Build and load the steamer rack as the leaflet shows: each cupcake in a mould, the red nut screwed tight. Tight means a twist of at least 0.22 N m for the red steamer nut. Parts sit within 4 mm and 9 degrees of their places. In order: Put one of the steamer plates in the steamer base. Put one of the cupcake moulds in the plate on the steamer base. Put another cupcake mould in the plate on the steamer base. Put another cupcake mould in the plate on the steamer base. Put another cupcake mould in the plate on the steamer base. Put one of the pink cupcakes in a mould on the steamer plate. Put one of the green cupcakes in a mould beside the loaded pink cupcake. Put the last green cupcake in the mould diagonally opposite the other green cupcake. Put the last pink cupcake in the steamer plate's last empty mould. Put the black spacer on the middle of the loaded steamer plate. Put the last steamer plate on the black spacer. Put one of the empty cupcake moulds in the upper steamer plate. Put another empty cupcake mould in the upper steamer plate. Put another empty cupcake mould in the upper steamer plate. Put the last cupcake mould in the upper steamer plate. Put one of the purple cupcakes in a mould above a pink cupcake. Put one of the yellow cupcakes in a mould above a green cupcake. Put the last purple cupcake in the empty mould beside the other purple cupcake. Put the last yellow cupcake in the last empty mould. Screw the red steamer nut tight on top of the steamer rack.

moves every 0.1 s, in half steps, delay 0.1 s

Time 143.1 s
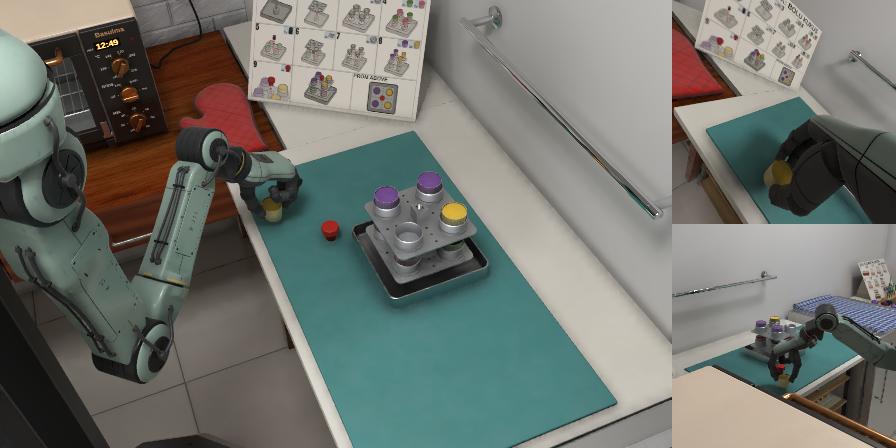C546 R456753506500600500577500564032t519530648i531582650m508582649r487549573e409737412

R562450439500512500500
R568450434498512501500r500501497
R571452435497512500500
R575452440499512498500
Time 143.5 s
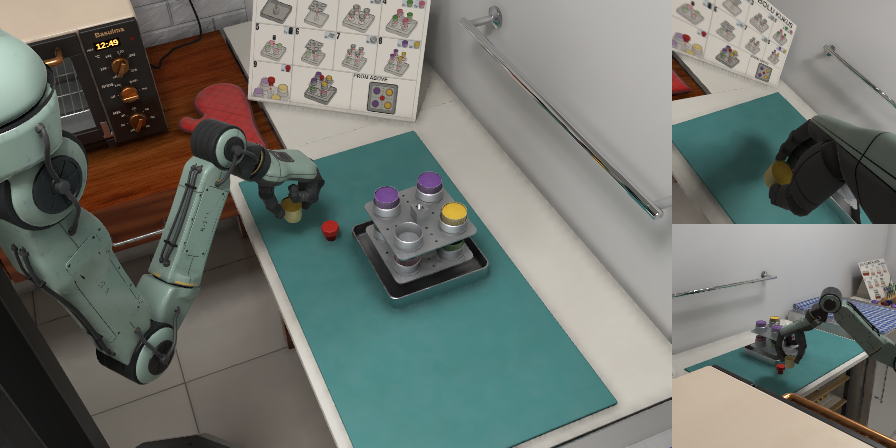C546 R468742493499600501581500558031t519531648i531581649m508581649r487550570e411736412

R579452441499512498500t501507499r500501498
R582452446497512500500
R584452452497512500500
R588452457499512498500
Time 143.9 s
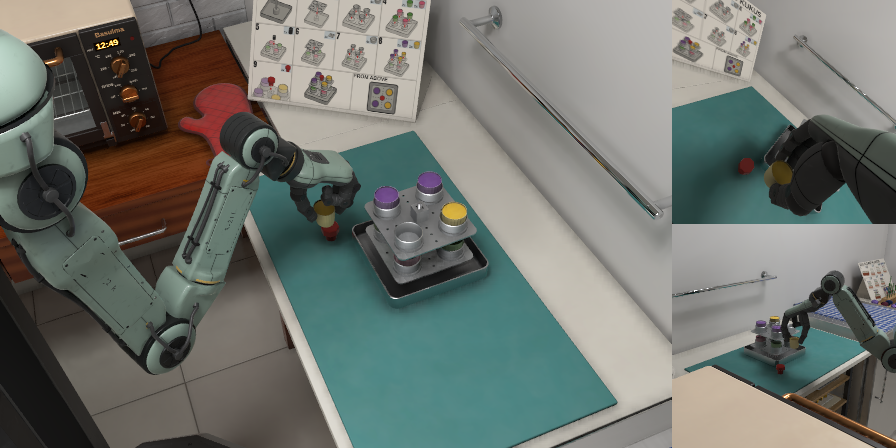C546 R485732480500600500586500551031t519531648i531581649m508581649r487551568e419735417

R589452461499512498500
R591456464499512498500
R591464467499512498500
R580480473500510500500
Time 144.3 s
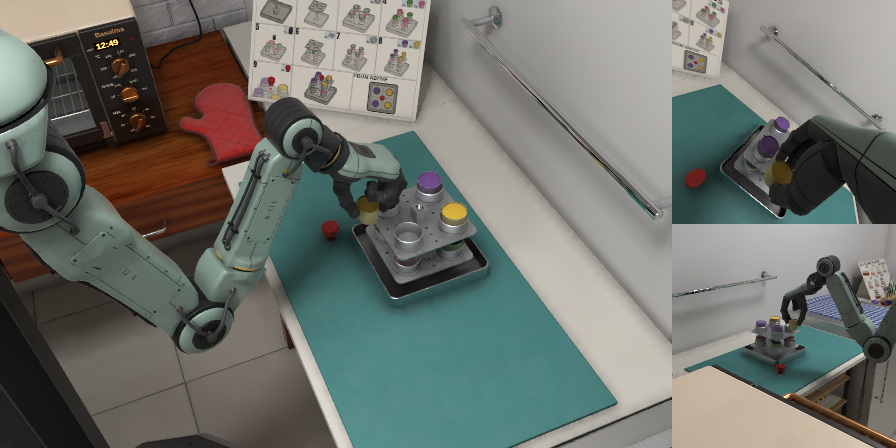C546 R505721471500600500590500543031t519532648i531581649m508581649r487551567e435730423

R566498477500508500500
R539514485499506498500
R516520495
R504514499i500495499m500496499r500501500
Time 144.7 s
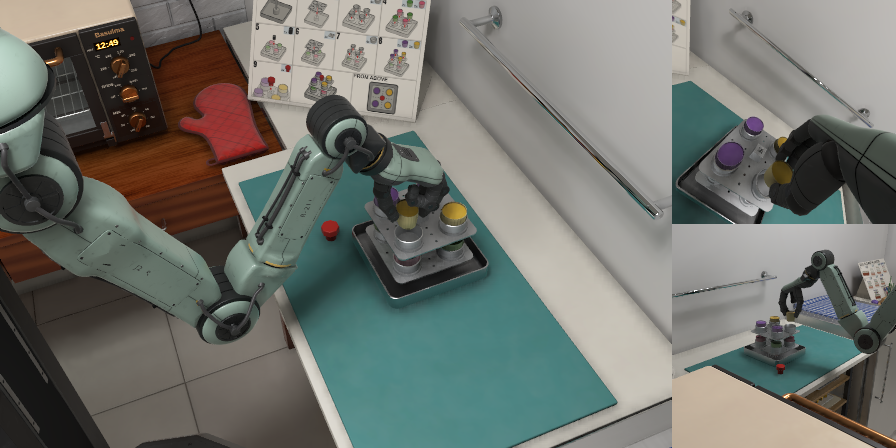C546 R520720465499600500593501537030t519532648i531581649m508581649r487551567e444727423

hold
hold
hold
R497512500
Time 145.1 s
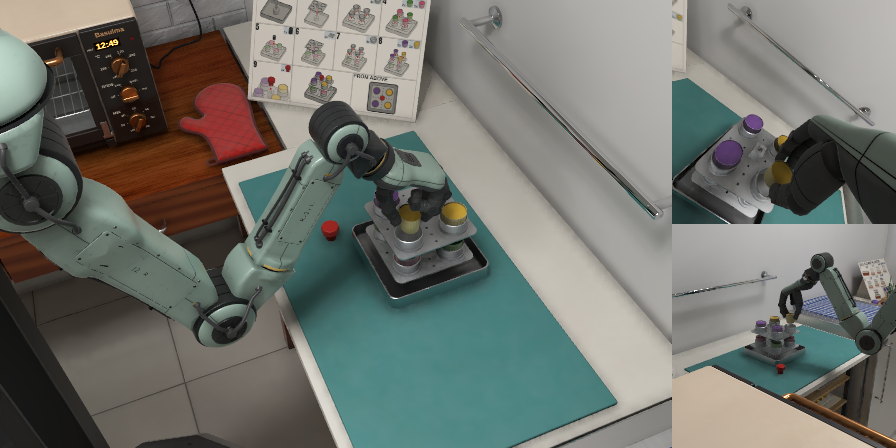C546 R520722465500600500593500537030t519531648i531580649m508580649r487552567e443728422

R496524501
R497528500
R500528500t501508499
R500520500
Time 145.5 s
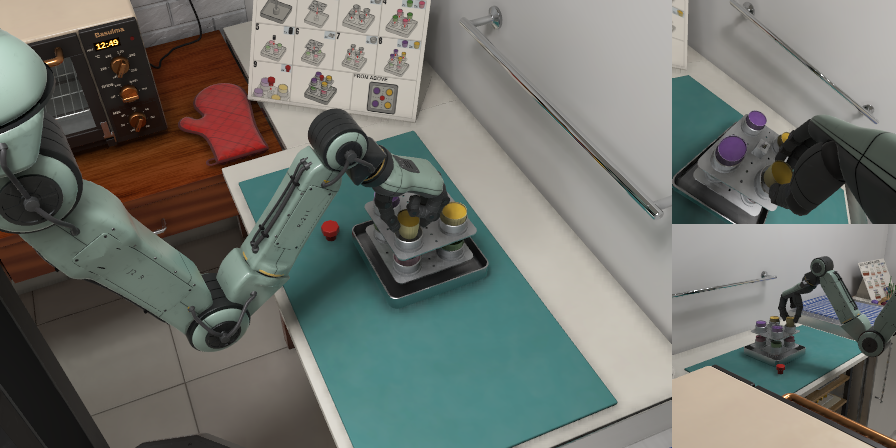C546 R520727465500600500593500537030t519531648i531580649m508580649r487552567e439730420

R500514500t501506499i499497500m500498500
R500508500t500502500i500499500m500499500
R500504500t500499500i500500499m500500499
Ri500500499m500501500
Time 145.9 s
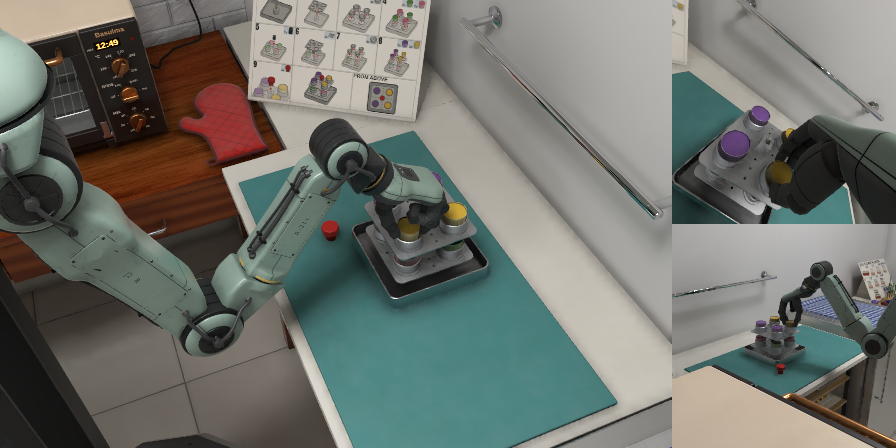C546 R520730465500600500593500537031t519531649i531581650m508580650r487552567e438730420

Rt500499500i500501500
R500498500i500502500m500502500
R500494500t500497499i500504500m500504500
R500488500t500493499i500507500m500509500r500498503
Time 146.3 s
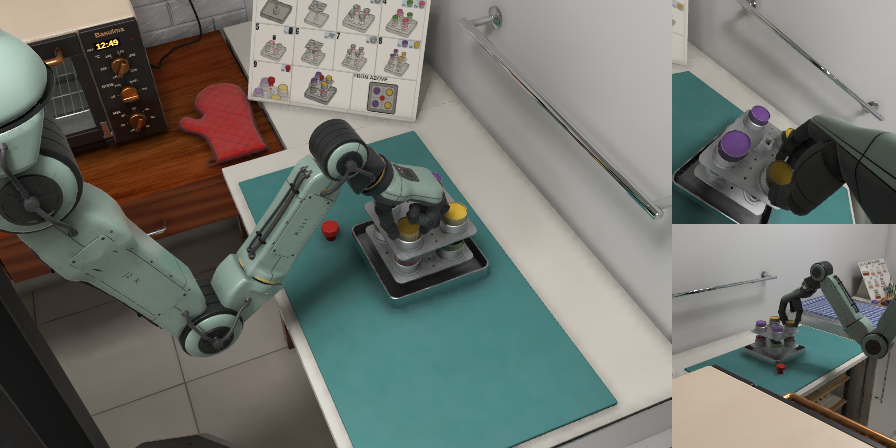C546 R520730465500600500593500537034t519529649i531582649m508581649r487552567e438730420

R498478501t500490500i500510501m500510501r500497507
R491466507500498500500r500497509
R476458518500494500500t500501500i500499500m500498500r500498508
R455464537500486500500r500500505
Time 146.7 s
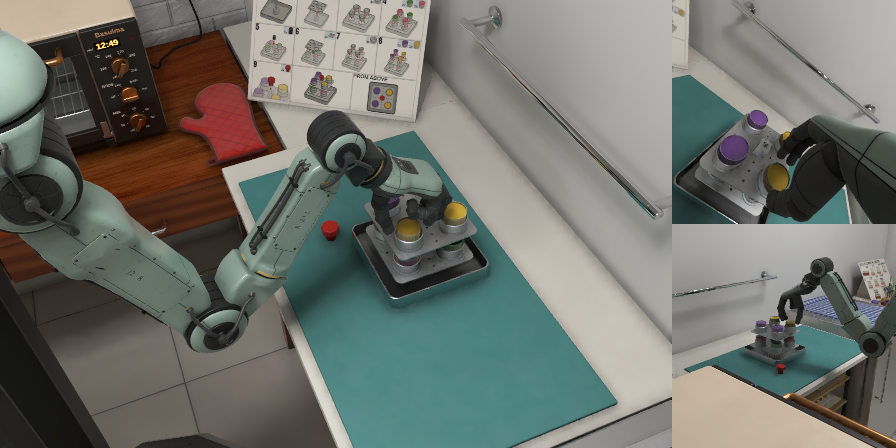C546 R519725466500600500593500537053t519520649i531592650m509592650r487549574e440729421

R436478552500478500500r500500503
R426490558500476500500m500499500r500500502
R421502561498476501500
R424512562500476503500
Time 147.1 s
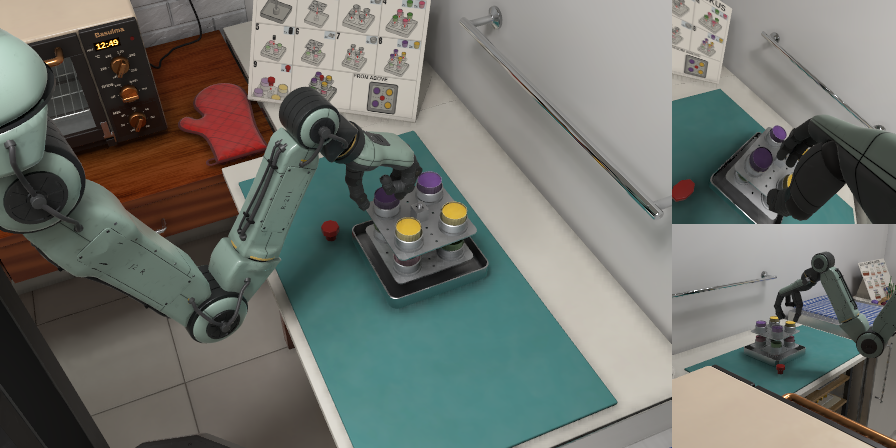C546 R504720478501600500585499552045t519524648i531588650m508588650r487548579e436729426

R427524559501478502500
R435542553501480502500
R444560546501482502500
R459578532501486502500
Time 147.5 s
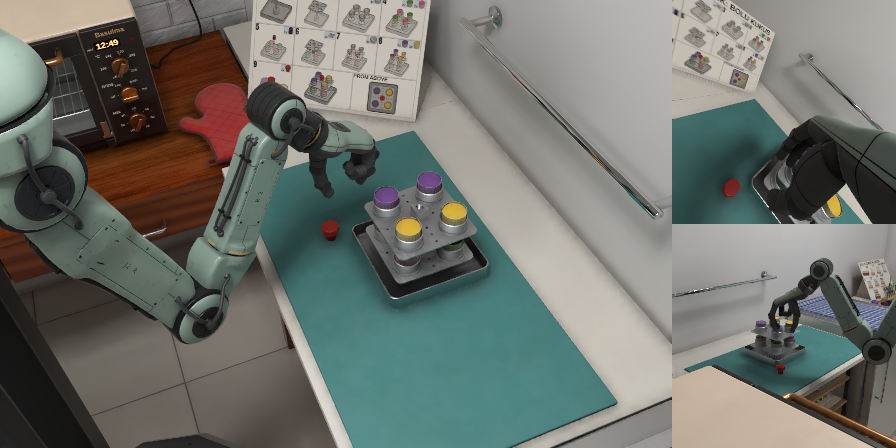C546 R490725489501600499577500564045t519524648i531588650m508588650r487548580e429731426

R476586518501492502500
R489580509
R497566502
R499546498
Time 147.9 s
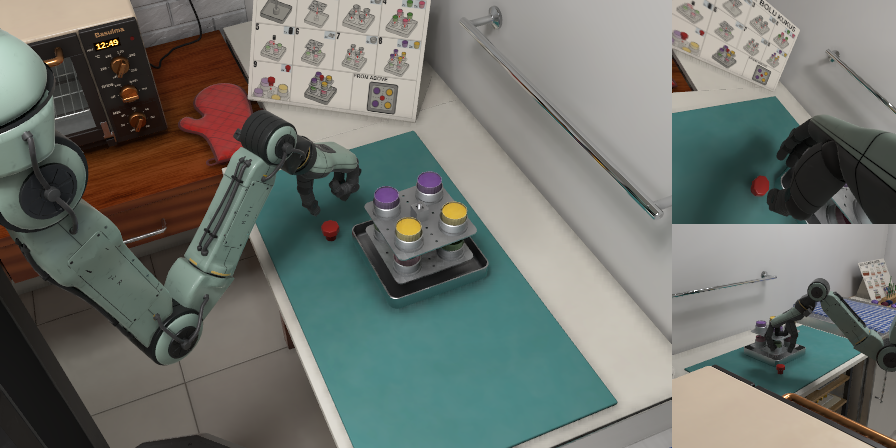C546 R484742495500600499572501569045t519524648i531588650m508588650r487548580e420735418

R500530497
R502514499502500499500
hold
R500500500
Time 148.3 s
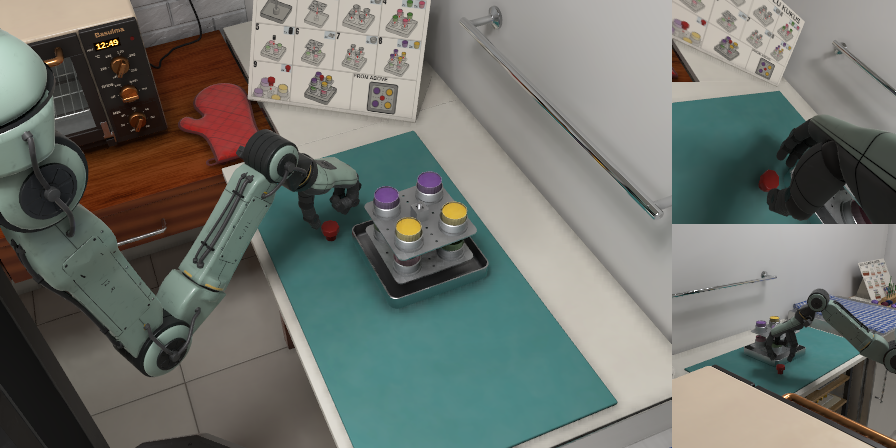C546 R484750495500600500572500569045t519524648i531588650m508588650r487548580e416736415

hold
R500502500
R500508500500508500500
R500514500500518500500
R500516500500522500500
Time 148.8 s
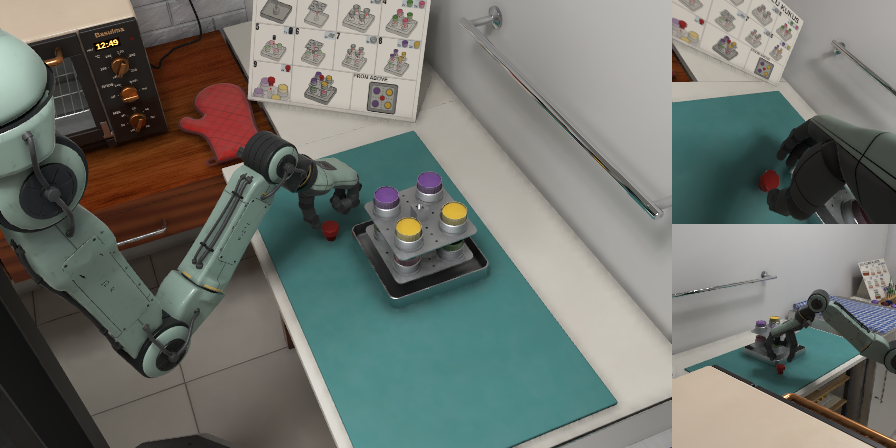C546 R484751495500600500575500566045t519524648i531588650m508588650r487548580e415736414

R500518500500522500500
R500528500500524500500
R502534499500524500500
R500528500500516500500
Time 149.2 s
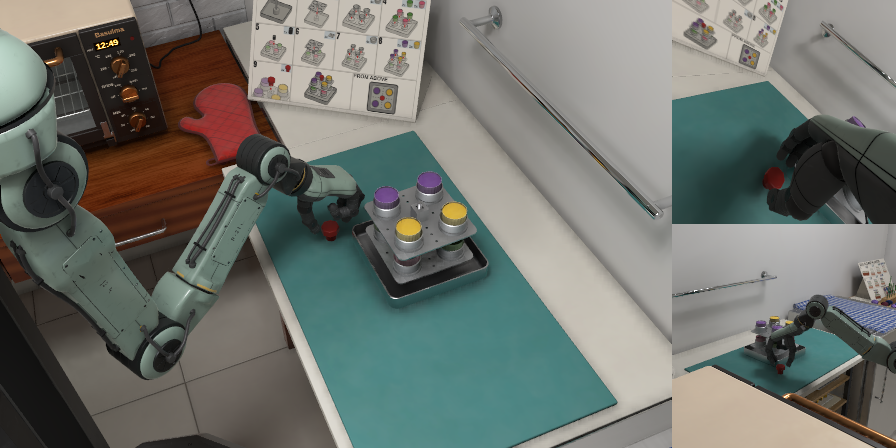C546 R484755495500600500585500553045t519524648i531588650m508588650r487548580e414736414

R500518500
R500508500
hold
hold
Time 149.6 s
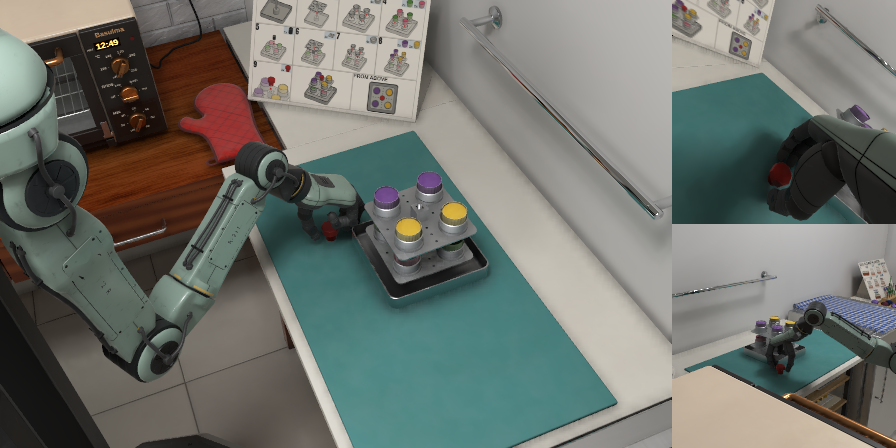C546 R484760495500600500588500547045t519524648i531588650m508588650r487548580e413736413

Ri500499500m500499500
Rt500504500i500496500m500495500
hold
Ri500496500m500495500
Rt500503500i500496500m500495500
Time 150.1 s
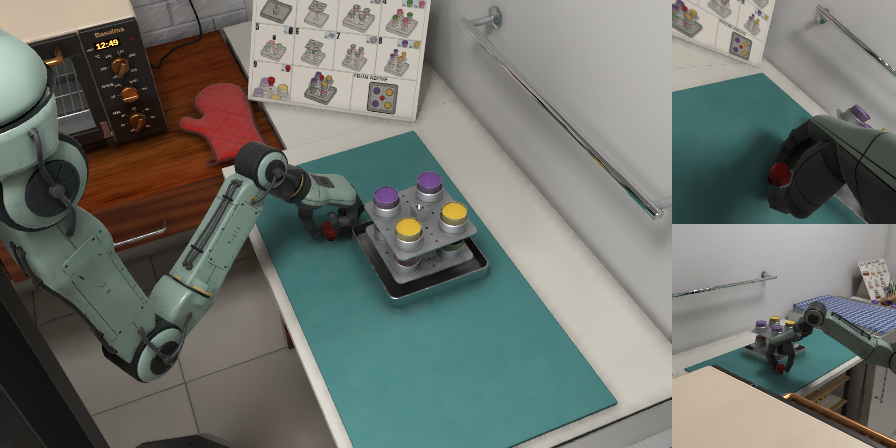C546 R484760495500600500588500547037t519527648i531584650m508583650r487548580e413736413

Rt500503500i500496500m500495500
Rt500503500i500496500m500495500
Rt500503500i500496500m500495500
Rt500499500i500496500m499500500
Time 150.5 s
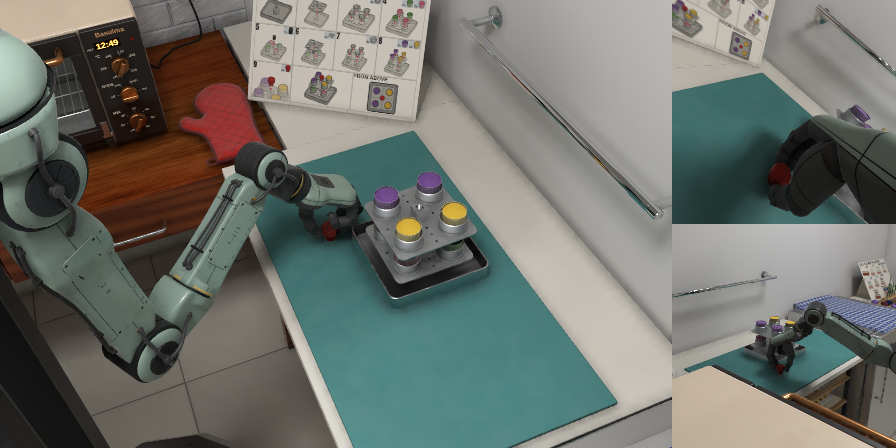C546 R484760495500600500588500547030t519529649i531579650m508578650r487548580e413736413

Ri500496500m500501500
Rt500504499i499500500m500498499
Rt501512498i499498499m500494498r500500497
Rr500500496
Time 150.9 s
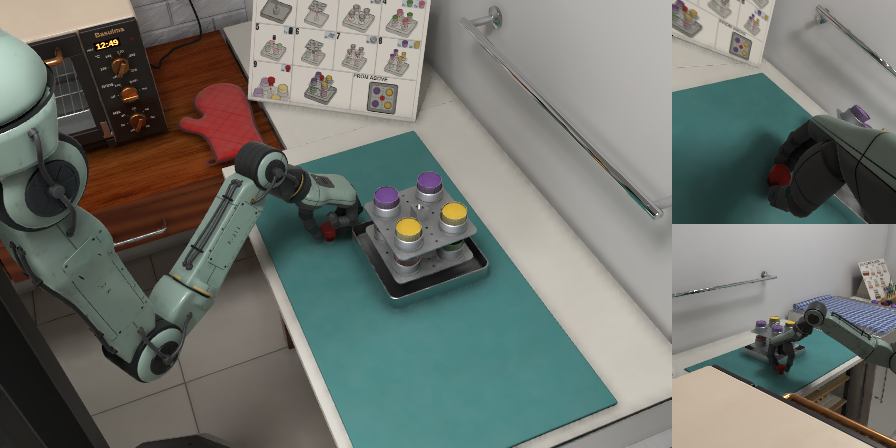C546 R484760495500600500588500547030t519529648i531578650m508578650r487548580e413736413

Rt501509499
Rt501510498i499495499m500494498r500500496
Rt501511498
Rt501512498i499494499m500493498r500500497
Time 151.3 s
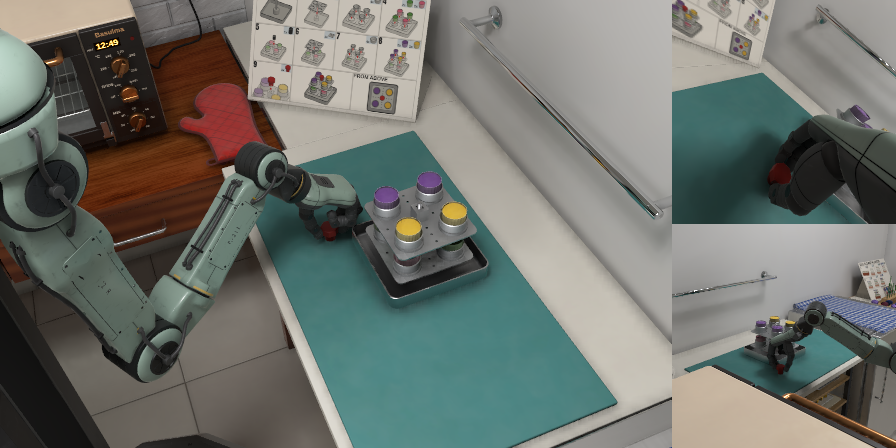C546 R484760495500600500588500547028t520531648i531578650m508577650r487548574e413736413

Rt501513497r500501497
R500494500t501514497i499494498m499492498r500501497e499492498
R500482500r500501497e499480498
R500468500i499493498r500501497e499468498
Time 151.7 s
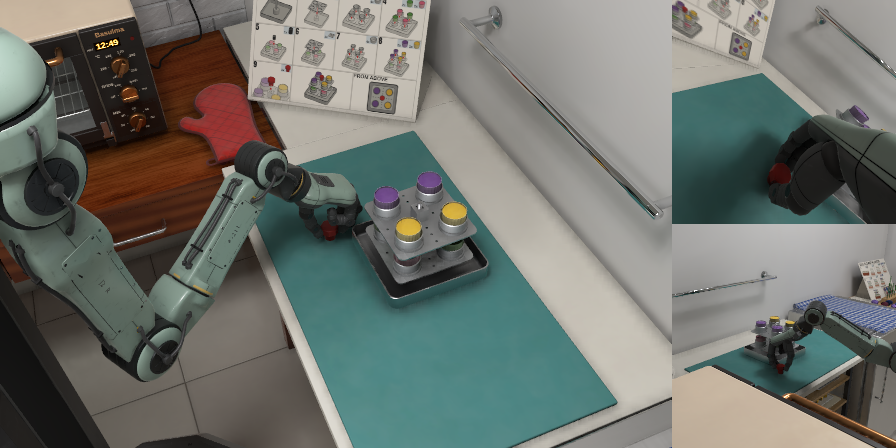C546 R484758495500600500588500547027t520531649i530578650m508577650r487549570e413734413

R500456500t500515497m500492497e500460500
R500446500r500501498e502458503
R500450500t500515496r500502499e502460503
R500456500t501516496e500460500
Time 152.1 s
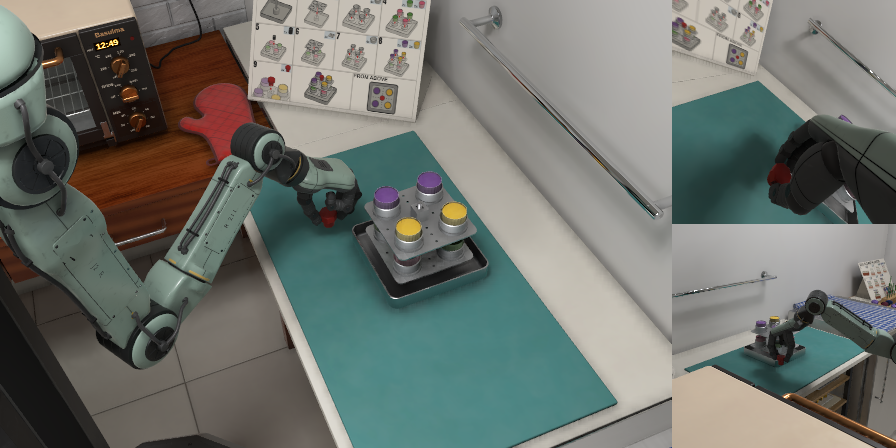C546 R484748495500600500588500547027t519531649i530578650m508577650r487551568e413727413

R500460500e499460498
R500460500e499460498
R500458500e500460500
R500460500e499460498
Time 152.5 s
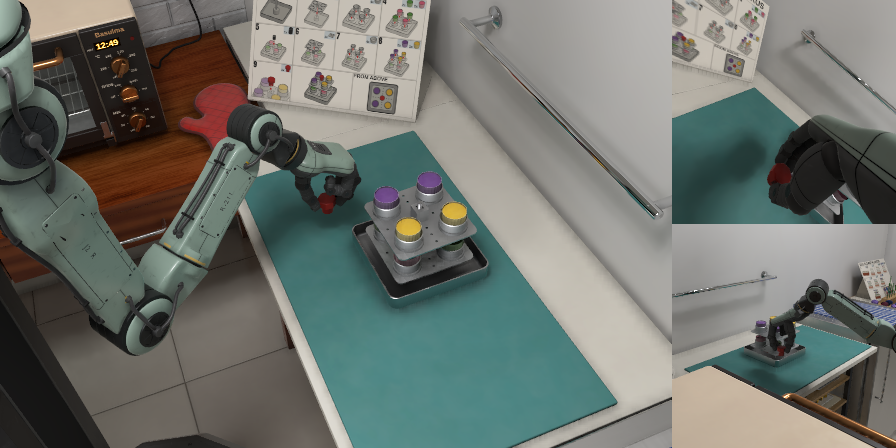C546 R484738495500600500588500547027t519531649i530578650m508577650r487552567e413716413

R500460500m500491496e499460498
R500460500t501517496i499492498e499460498
R500460500e499460498
R500464500e498460497
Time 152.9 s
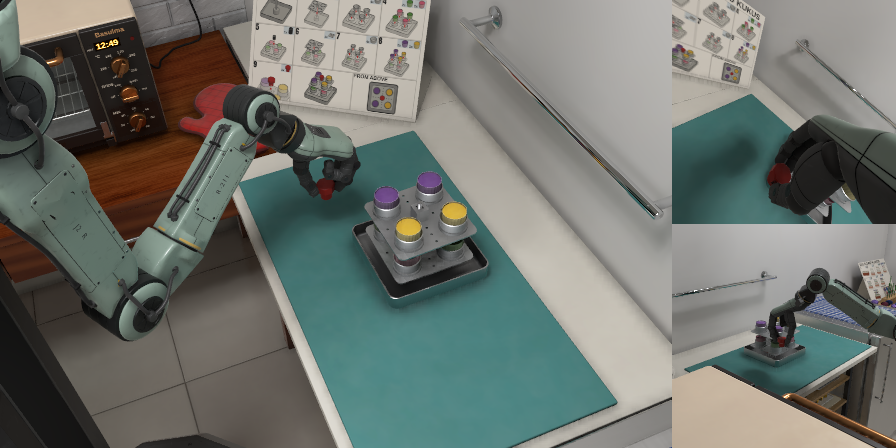C546 R484729495500600500588500547027t519531649i531577650m508577650r487552567e413707413

R500472500e496460495
R502482499e496474495
hold
hold
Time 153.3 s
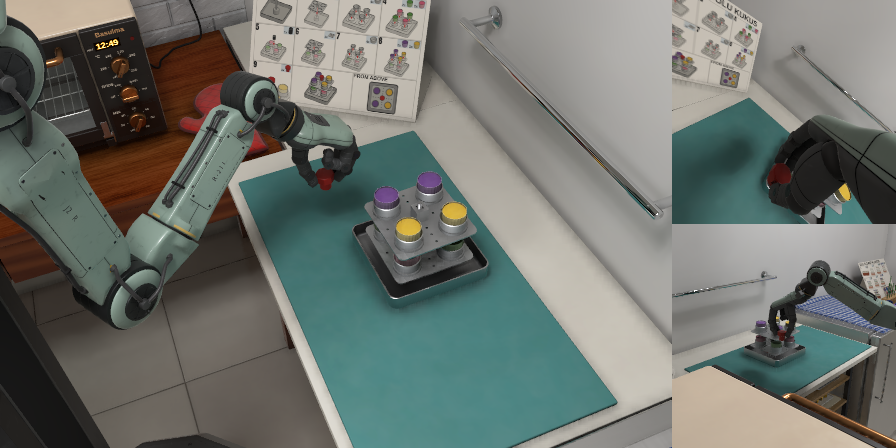C546 R484725495500600500588500547027t519531649i531577650m508577650r487552567e413701413

R500500500
hold
hold
R502490499500498500500
R506480498502492499500
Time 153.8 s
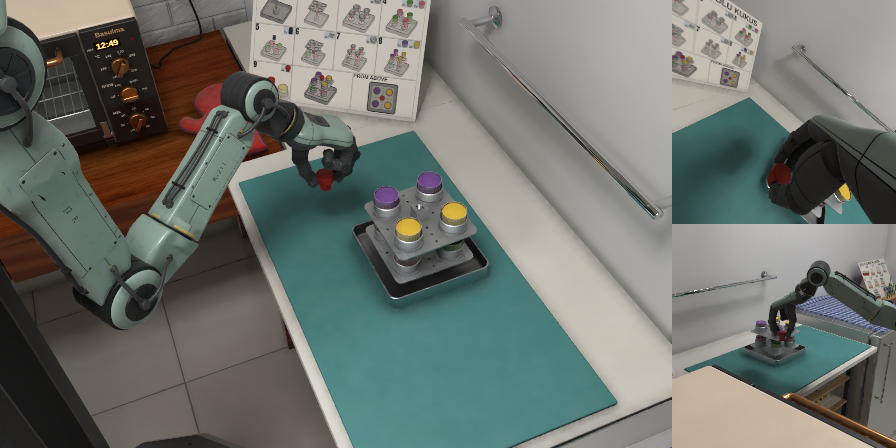C546 R484725494500600500588500547027t519531649i531577650m508577650r487552567e413701413

R512478496502486499500
R518480494500480500500
R524482492500472500500
R528484491500468500500
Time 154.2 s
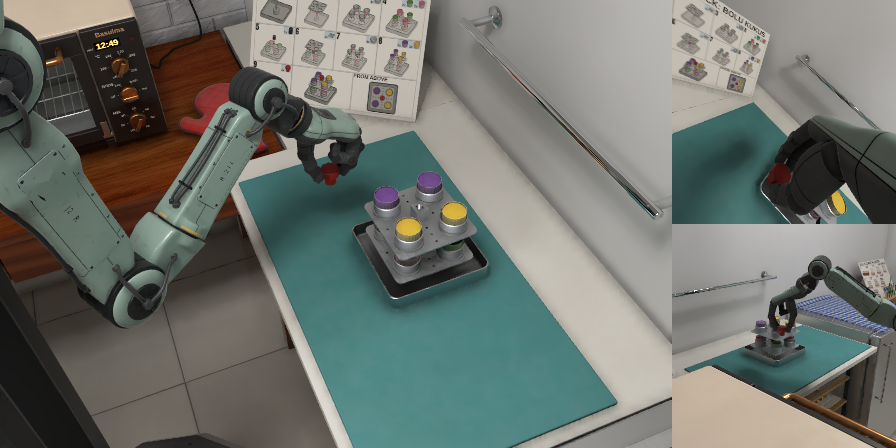C546 R487720493500600500581500558027t519531649i531577650m508577650r487552567e415701413

R530488490500466500500
R530492490500466500500
R530494490500466500500
R528494491500466500500
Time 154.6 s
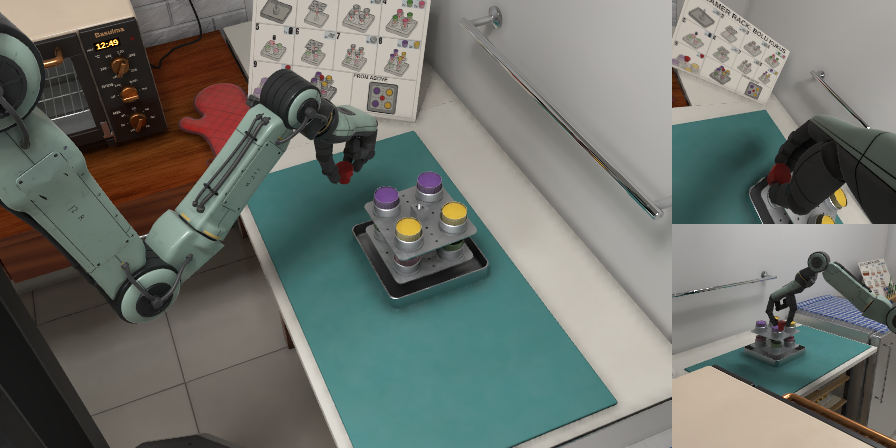C546 R494718491500600500563500578027t519531649i531577650m508577650r487552567e419700415

R528496491500466500500
R530496490500466500500
R530498490500466500500
R530498490500466500500
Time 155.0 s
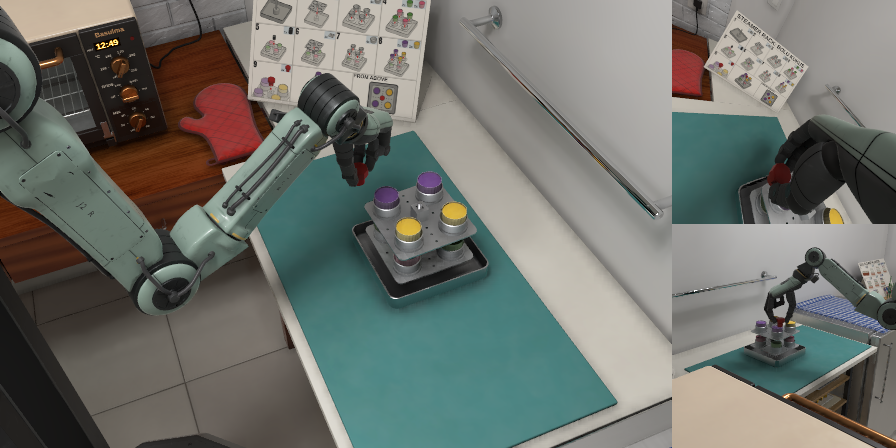C546 R501717489501600500537500593027t519531649i531577650m508577650r487552567e429698417

R530498490500466500500t500518495
R530498490500466500500
R530500490498466501500
R530500490498466501500
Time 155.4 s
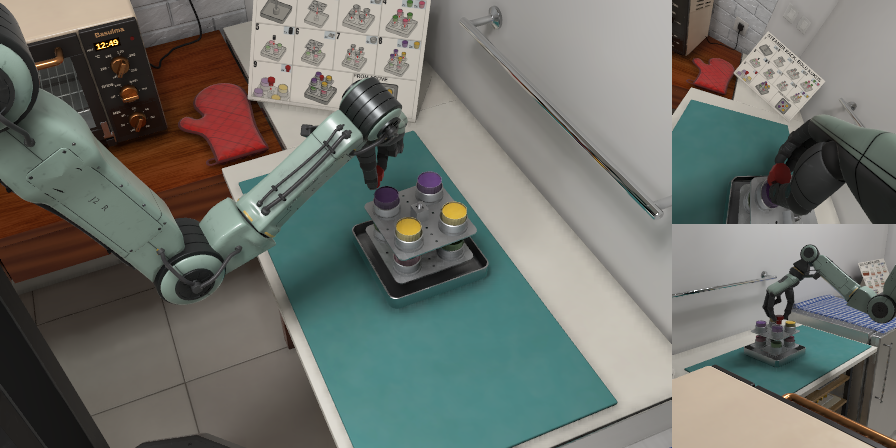C546 R507717486501600500514500599027t519531649i531577650m508577650r487552567e437696419

R528500491500466500500
R530500490500466500500
R530500490500466500500
R530500490500468500500
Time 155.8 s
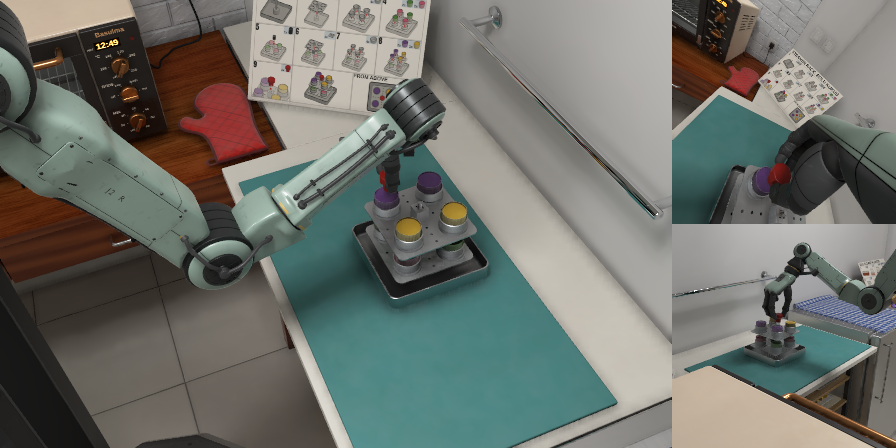C546 R514717484501600500483500599027t519531648i531577650m508577650r487552567e450689422

R529502492498466501500
R528502491498466501500
R530502490500466500500
R530504490500468500500
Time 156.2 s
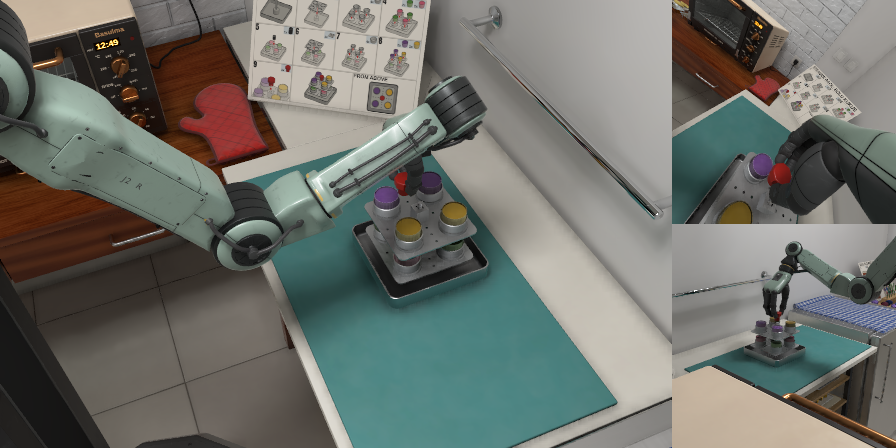C546 R520718482500600500461500592027t519531648i531577650m508577650r487552567e459684424

R524506492500472500500
R519506492500476500500
R515508496500484500500
R509510498499490498500
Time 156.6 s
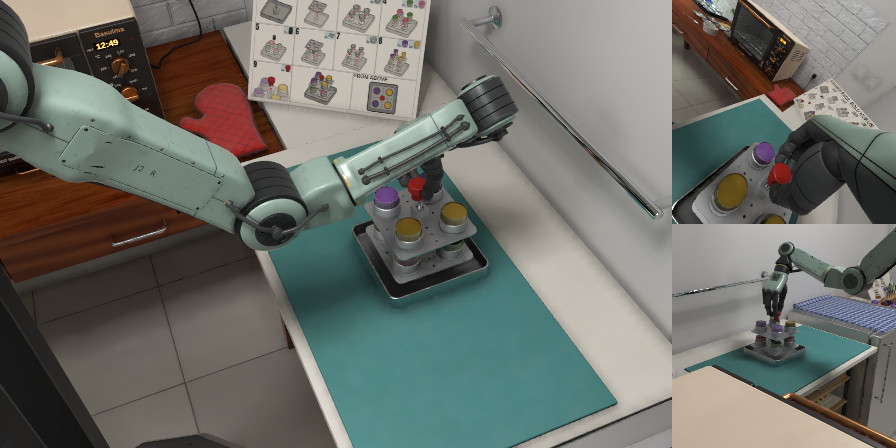C546 R526720480500600500442499581027t519531648i531577650m508577650r487552567e469676427

R503506498
R502500499
R500500500500500500500
R500500500
hold
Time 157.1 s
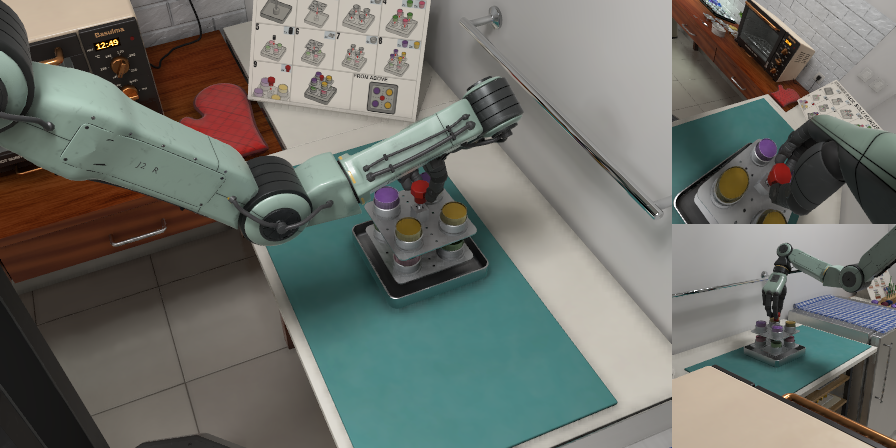C546 R526721480500600500440500580027t519531648i531577650m508577650r487552567e469675427

R498504501
R498508501
R498510501
R500508500
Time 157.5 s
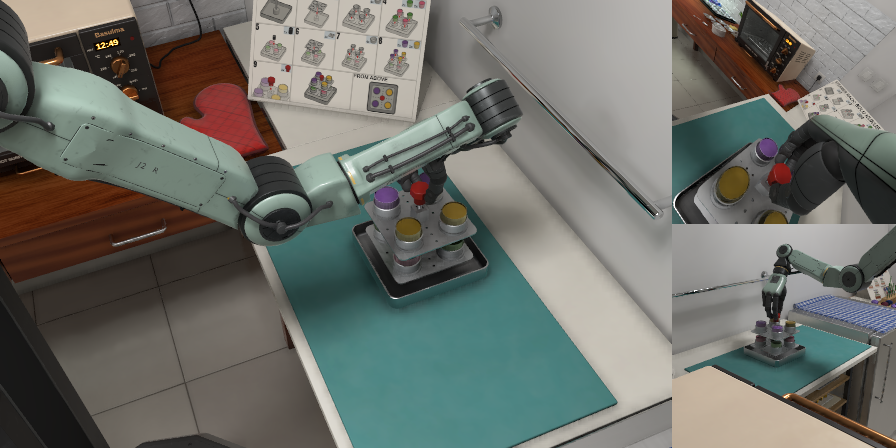C546 R526722480500600500440500580027t519531648i531577650m508577650r487552567e469676427

R500508500t502517496m499490496
R500508500
R500508500
R500508500
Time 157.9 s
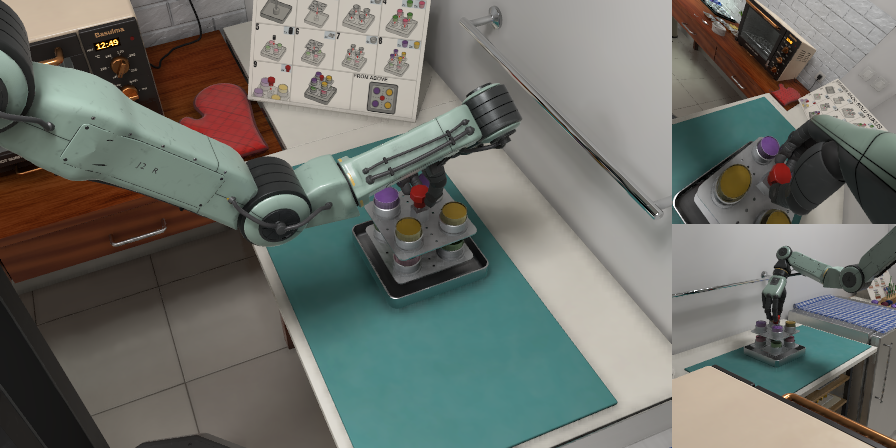C546 R526724480500600500440500580027t519531649i531577650m508577650r487552567e469676427

hold
hold
R500502500500528500500
R500502500500558500500
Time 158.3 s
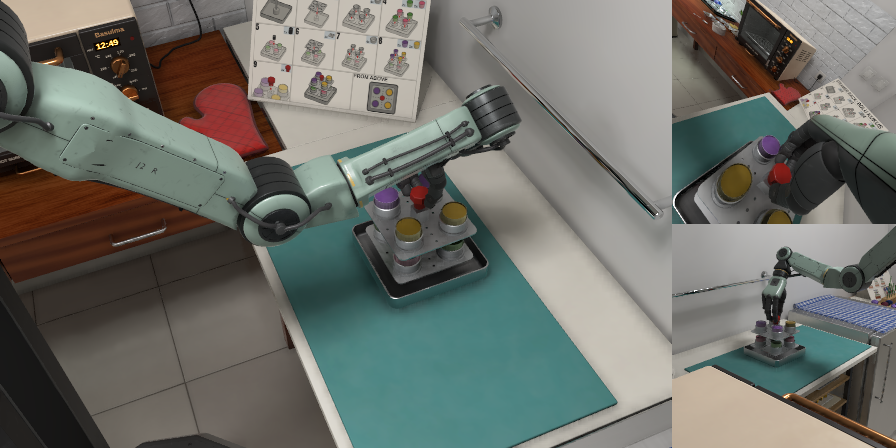C546 R526724480500600500443500582027t519531649i531577650m508576650r487552567e469676427

R500502500500576500500
R500502500500584500500
R500502500502584499500t500513497i500495499m500492498
R498502501502580499500t500510498i500496499m500494498
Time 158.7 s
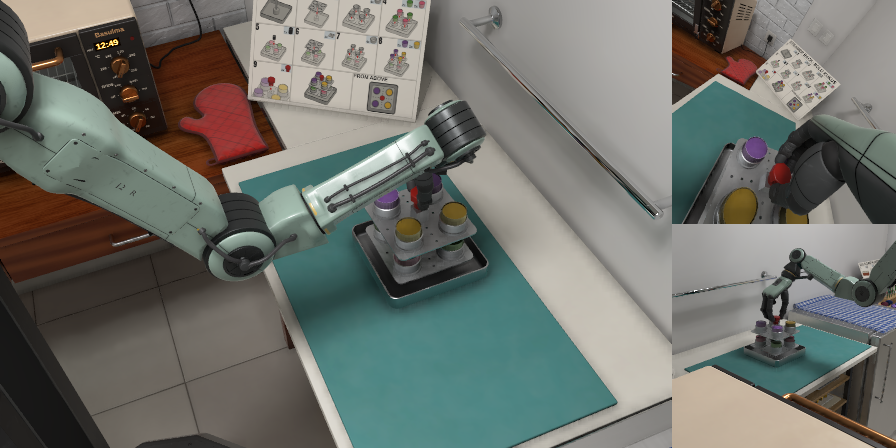C546 R526724480500600500506500600027t519531649i531577650m508577650r487552567e452689420

R498502501502578499500t500508498i500498499m500495498
R498502501499576498500t501506499
R498502501499572498500t502506499i500499500m500496499r500499501
R498502501502570499500t502507499m500495499
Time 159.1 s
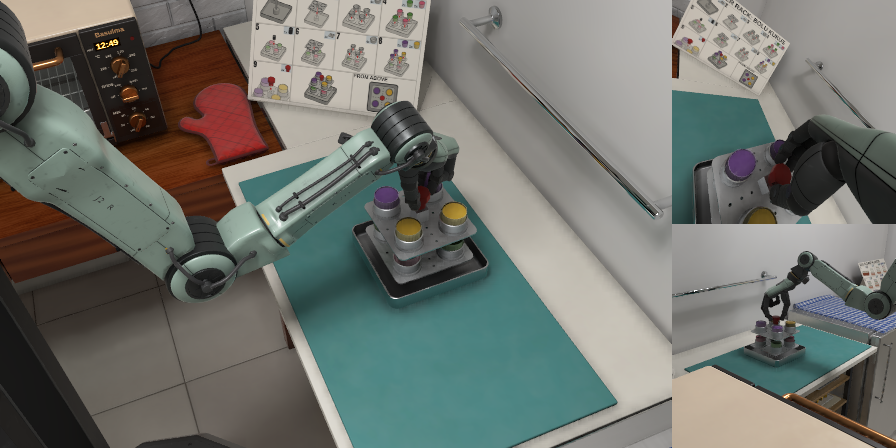C546 R526724480500600500559500581028t517530649i531577649m508577650r487552568e439695418

R497502500502568499500t503509498i499498499m500494498
R498502501499568498500
R498502501499568498500t503507499m499495498r500501499
R498500501500568500500t502508499i500497500m499494498
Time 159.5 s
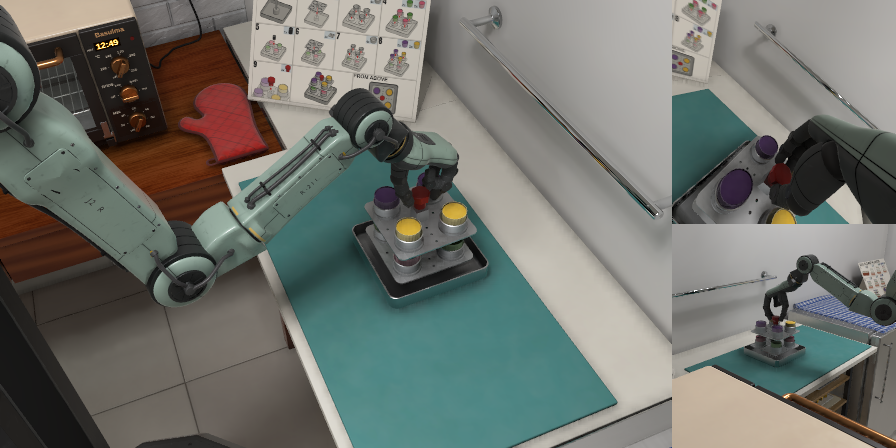C546 R526724480500600500589500546028t518531648i531578649m508577650r487551568e433697419

R498500501500568500500t503512497i500495499m500492497
R498502501497570500500t502513497m500492497
R498500504497572500500t502511498m500493498
R498500504500574500500t502510498i499496499
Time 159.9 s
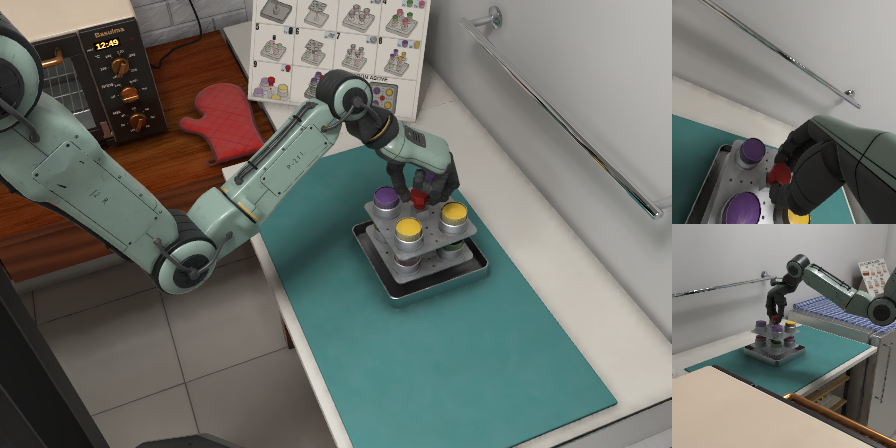C546 R526724480500600500600500494027t519531648i532578650m508577650r487552567e433696424

R500500503500576500500
R500500503498578501500t503509498
R498500504498582501500i499497499
R498500504498574501500t501504499i500498500m500497499
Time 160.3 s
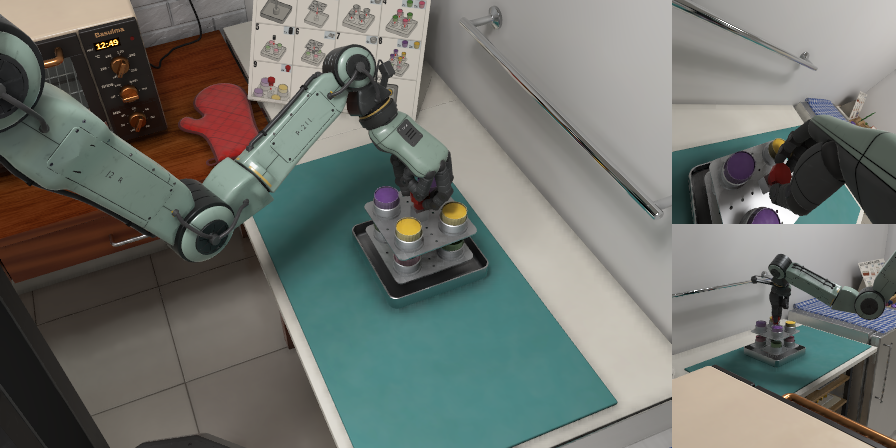C546 R526724480500600501580500440028t519531648i531578650m508577650r487552567e439691435

R500500503498552501500t499500500i500499500m500499500
R500500503498530501500t500499500i501500500m500501500
Ri500501500
R500500503500486500500t501500500
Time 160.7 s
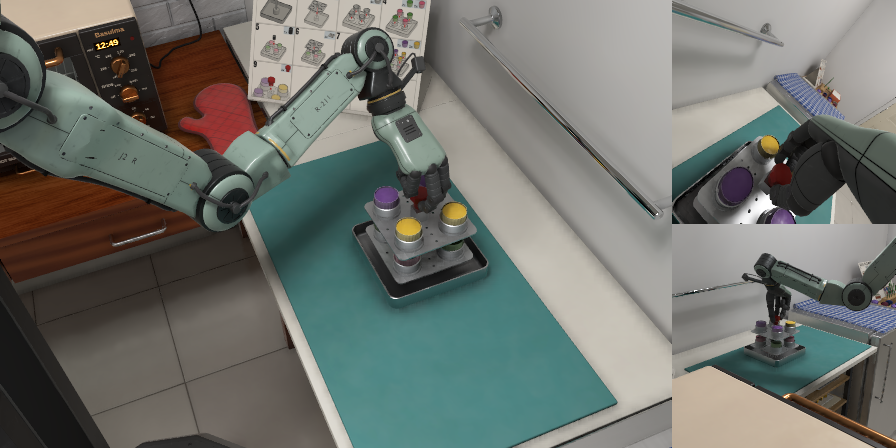C546 R526724480500600500554500416030t518530648i532578650m508579651r487552567e446684443

R500500503500456500500
R498500501500434500500t500496500i500504500m500503500
R498500501500424500500t500495500i499507500m500508499r500498504
R500500500502420499500t501496500m501509499r500497507
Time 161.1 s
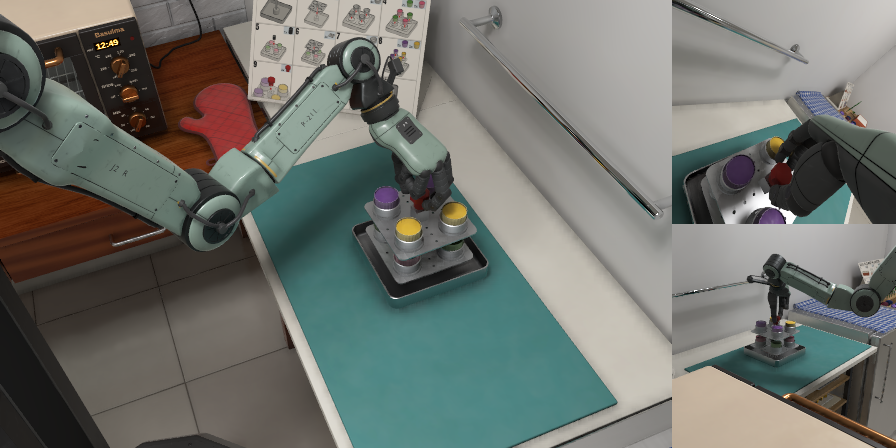C546 R526724480500600499586500448037t518527648i531583650m508583650r487552568e439691435

R502502499502422499500t501499500m501506499r500497508
R500502497502428499500m500501500r500499507
R500500497500430500500m500498500r500499505
R499500498501430502500
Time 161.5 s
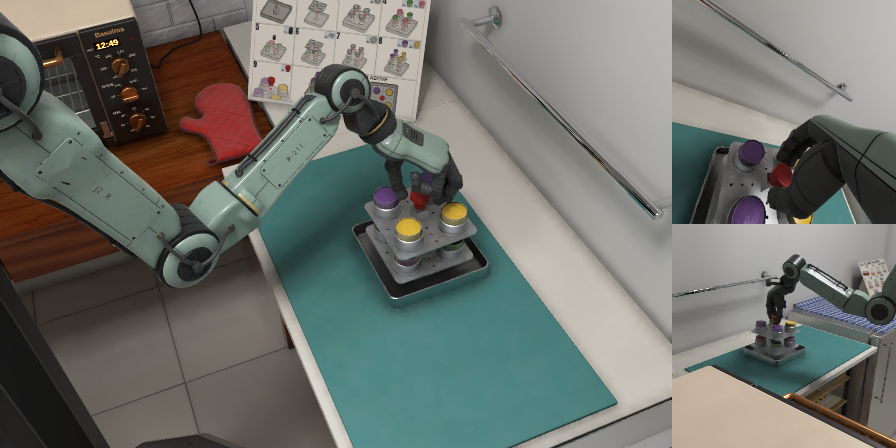C546 R526725480500600499600500497042t519526648i531586650m508588650r487549577e433695426

R500500500503432500500r500500502
R502502499503434500500
R502500499501434502500
R500500497501434502500
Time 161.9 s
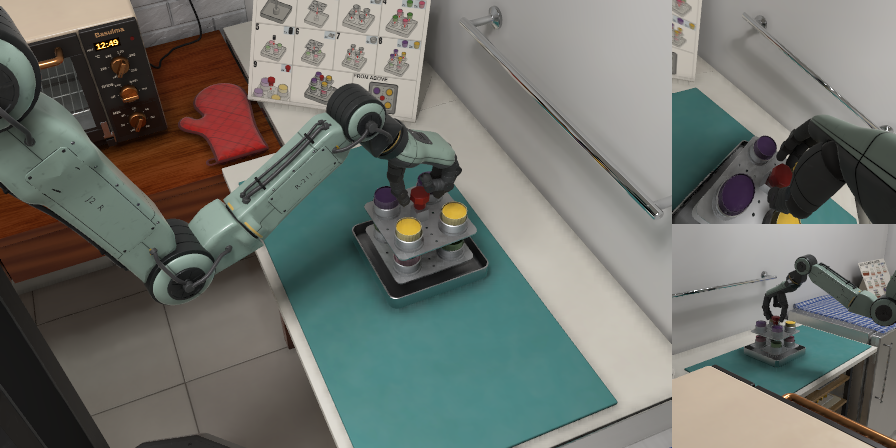C546 R526724480500600499584500554042t519526648i531586650m508586649r487549579e434697419

R502500499501434502500
R502500499501434502500
R502502499501432502500
R500502500501430502500
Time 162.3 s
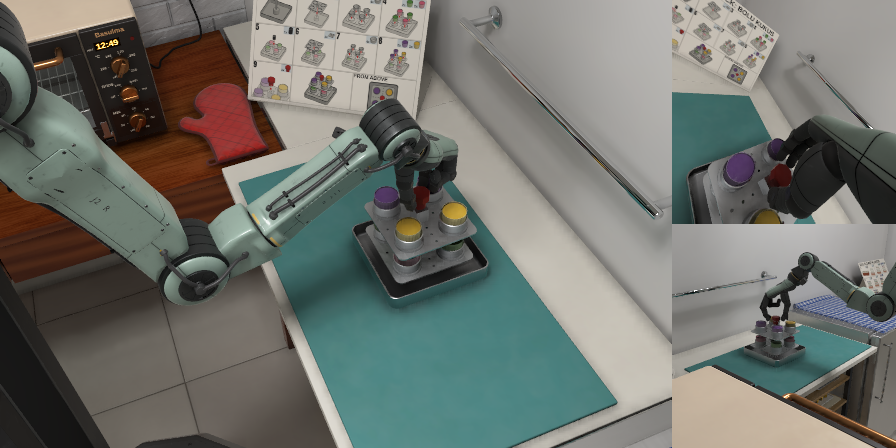C546 R526724480501600499552500585042t519526648i531586650m508586649r487549579e439695418

R499500498500426503500
R500500497500420503500
R502500499500418503500
R502500499500418503500
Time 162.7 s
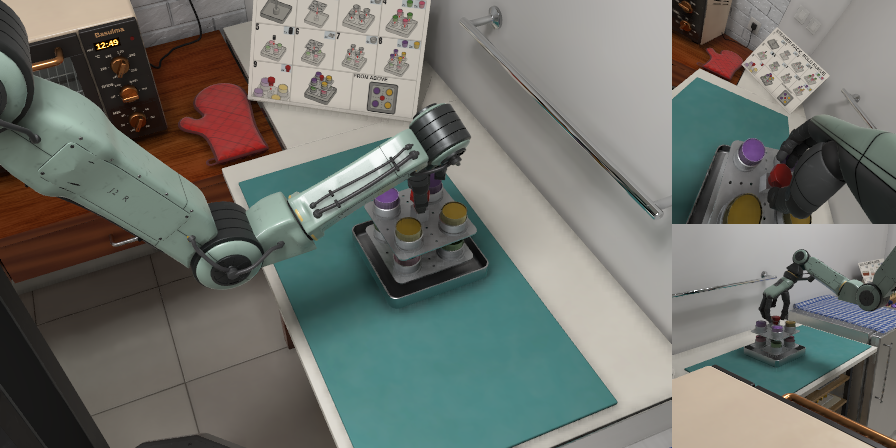C546 R526725480501600500495500600042t519526648i531586650m508586649r487549579e452689420

R500498500500418503500t500501500i500499500m500499500
R500496500500434503500t500504500i500495500m500496500
R499498498498458501500t500508500i500492500m500492500
R500500497498480501500t500510500i500489500m500490500
